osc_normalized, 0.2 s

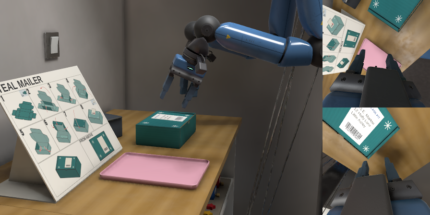R 409 -75 146, 8 1 -100, 82 -57 6, 46. L 381 249 181, 42 -1 -91, -86 -32 -40, 60. Camera 84 1412 401, 27 -94 -20, -96 -28 0

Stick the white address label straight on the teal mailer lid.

[-0.016, -0.257, 0.121, 0.022, -0.012, -0.429, -0.27, 0.001, 0.001, 0.000, 0.000, 0.000, 0.000, -0.28]
